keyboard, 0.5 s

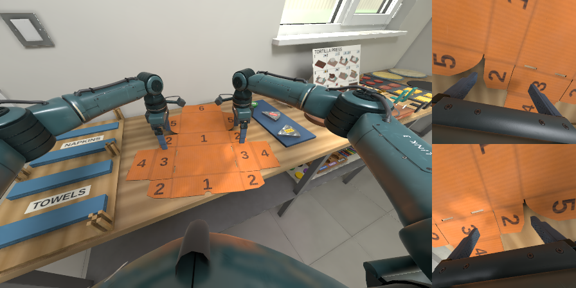R 97 371 486, 2 100 -2, -9 2 100, 110. L -202 371 452, 1 100 -1, 14 -1 -99, 110. Base. Camera 416, 0 67 74, 100 0 0

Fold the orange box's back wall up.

R> d2 f45 s1 x14 L> a1 f44 s2 x14
